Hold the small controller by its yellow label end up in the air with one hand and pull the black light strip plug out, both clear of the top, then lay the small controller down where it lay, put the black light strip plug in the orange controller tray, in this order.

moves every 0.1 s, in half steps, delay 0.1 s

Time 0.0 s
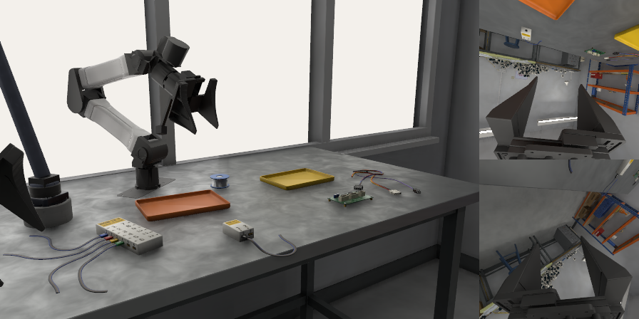C513 R434557365573567512530453583075 L478544508565556448564497577075

hold
R503492510498494497500 L506500491
R508478524495484494500 L513498473501500502500
R514464547491472491500 L522506445506504505500
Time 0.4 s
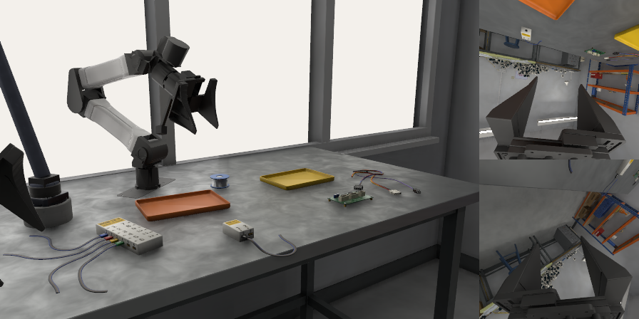C513 R434557365573567512530453583075 L478544507564556448565497576075

R519454573488458487500 L533520409510506510500
R525442593485448483500 L545530381515508514500
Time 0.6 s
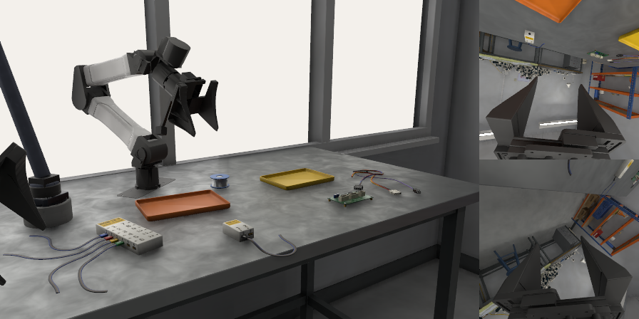C513 R435556369572567516524454586075 L478547502559561447569498573075

R527438602484442482500 L554532360516508515500
R528438603484440482500 L559530346517506513500
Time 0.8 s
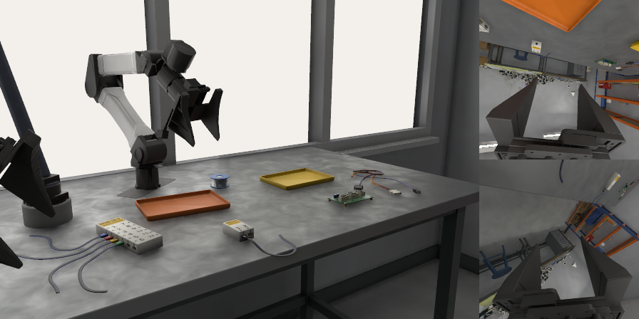C513 R437552375572565522511457590075 L479552494551569449572498569075

R527442602484440482500 L562528337514508512500
R525446598485440483500 L552534336515510517500
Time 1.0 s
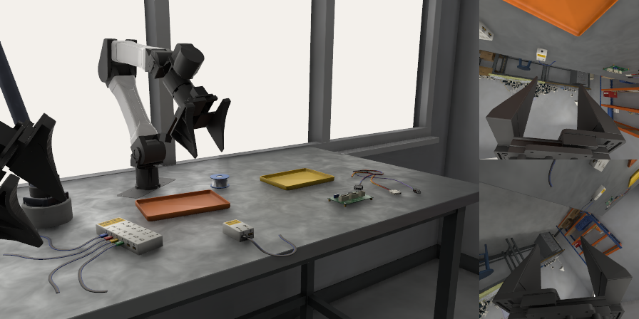C513 R439549382571564530497460592075 L483556484545575452575497566075

R521452594485442486500 L538542344516514523500
R521456591485442489500 L531546356512514521500
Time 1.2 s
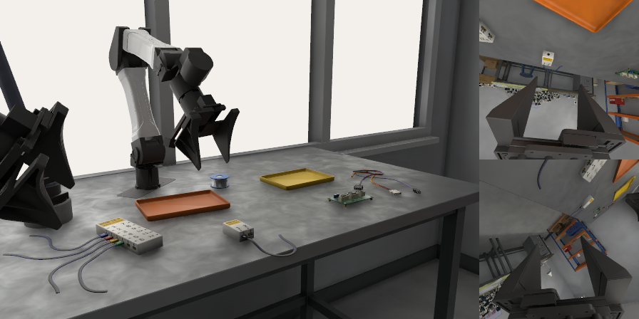C513 R441547389568563538484463591075 L486559473539580455577498564075

R523460590483442490500 L532554368506514515500
R525464588484444492500 L523564399504510512500
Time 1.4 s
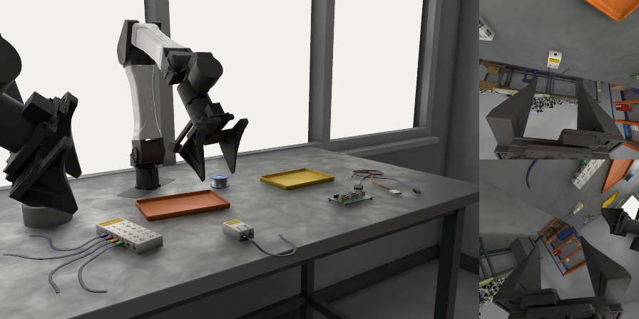C513 R443543396564562545470467589075 L488563463534583457579499561075

R526468587483444493500 L511572437501506509500
R524472577483450493500 L504560465499504506500
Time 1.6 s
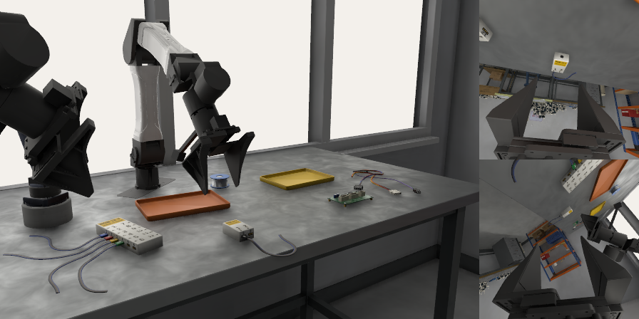C513 R445541403559562552457470585075 L489569459531586459580500559075

R520474562485458493500 L502538476497502502500
R515480541488472494500 L501522482
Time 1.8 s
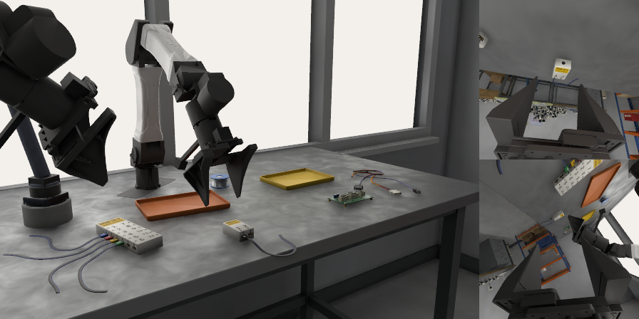C513 R446539409553563557446473580075 L490572457530586458581500559075

R508488521490484497500
hold
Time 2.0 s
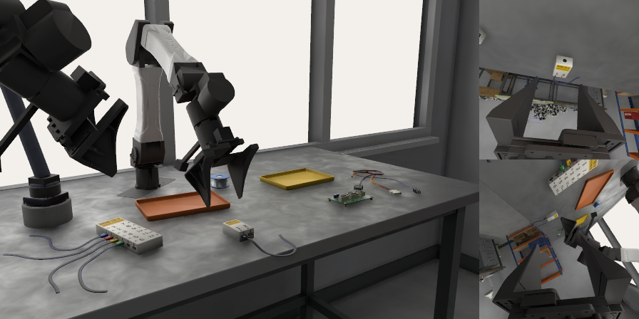C513 R447538411551563559441475577075 L491571456531585457581500559075

hold
L492524499501502504485
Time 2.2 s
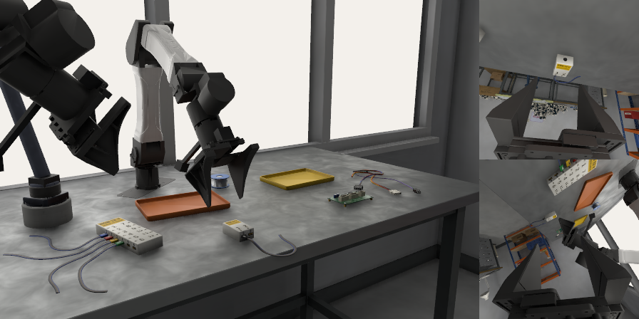C513 R447538412550563559441476577075 L491571456531585457581500559075

L497530502502502506500
L504540502502504506500
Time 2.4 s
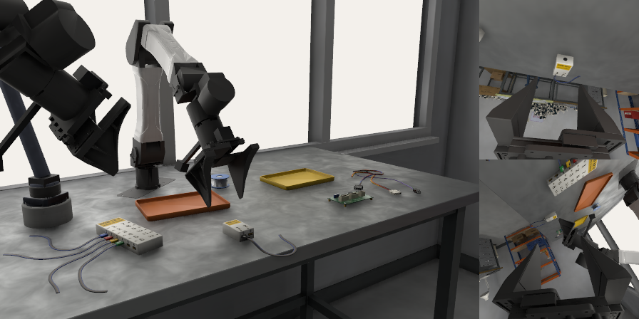C513 R447538412550563559441476577075 L491571456531584457581500559060

L513554498503506508500
L520570493503506510500
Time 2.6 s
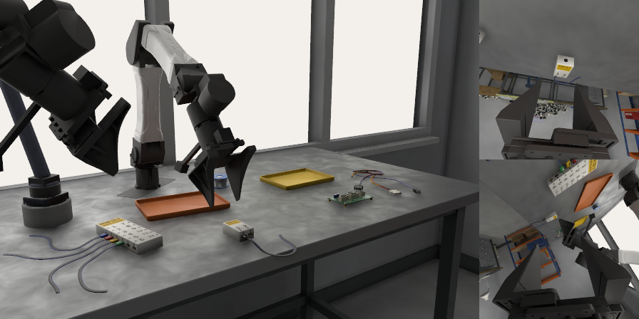C513 R447538412550563559441476577075 L491573455530585457581501559060

L522584496504506509500
L516590498504506509500
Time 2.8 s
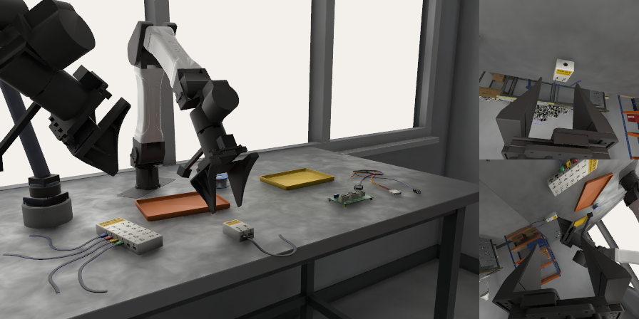C513 R447538412550563559441476577075 L493578455528586458581502558060

L509578496
L503564493
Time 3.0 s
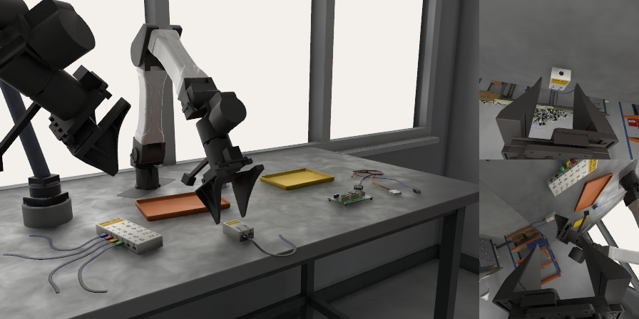C513 R447538412550563559441476577075 L494583455526587459581503558060

L500546493500504503500
hold
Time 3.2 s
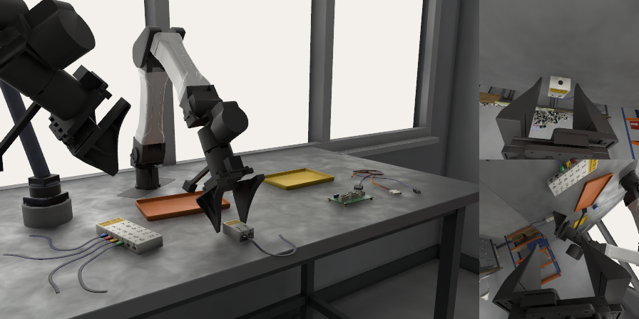C513 R447538412550563559441476577075 L494586455525588459582503557060

hold
L502522496498502501460
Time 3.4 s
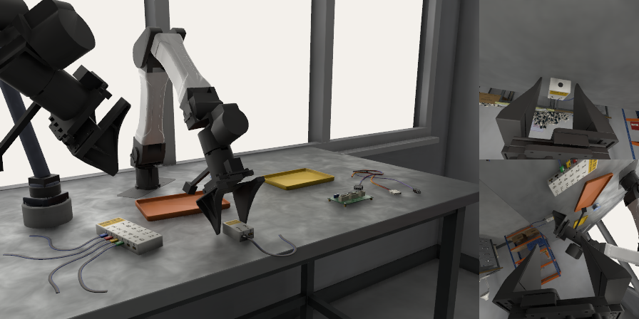C513 R447538412550563559441476577075 L494586455525588459582503557060

L502522496498502501460
L500522497500502503460
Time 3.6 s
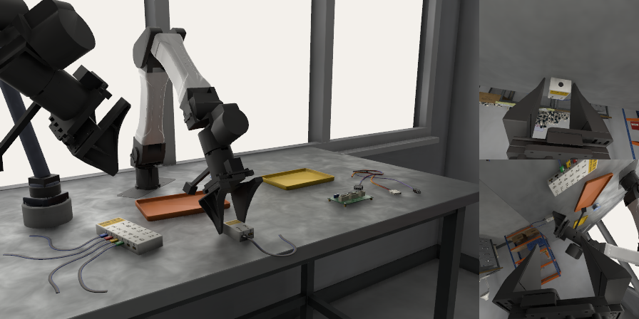C513 R447538412550564559441476577075 L494586454526587458582503557035

L498522501500502503490
L497522502502502503490
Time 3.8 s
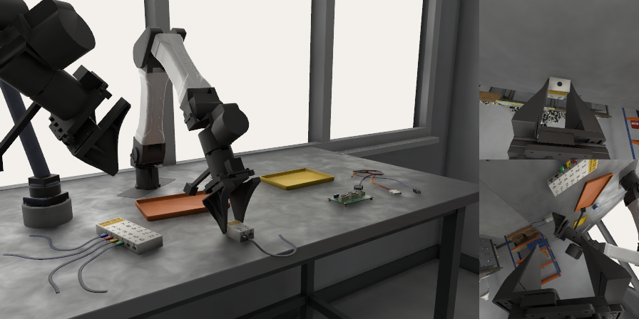C513 R447538412550563559441476577075 L495586454526587458582503557035

L497522502502502503490
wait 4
R504494509494492499500 L501488502498502501500
R505490521493484500500 L503454500497504500500
R512482541490472497500 L494420505494510499500
